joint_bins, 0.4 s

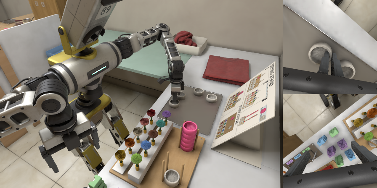R joints 123 75 -96 126 -67 105 -108, 309 -290 1048, 0 0 -100, 30 95 0, 110. L joints 107 85 -127 130 -102 73 -105, 301 332 829, 0 0 -100, -48 88 0, 8. Torso joints 368. Base. Camera 655 -426 1489, -49 63 -60, 81 59 -4

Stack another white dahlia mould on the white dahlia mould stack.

128 128 128 128 128 128 128 255 140 124 146 133 149 150 128 11 128 128 128 128
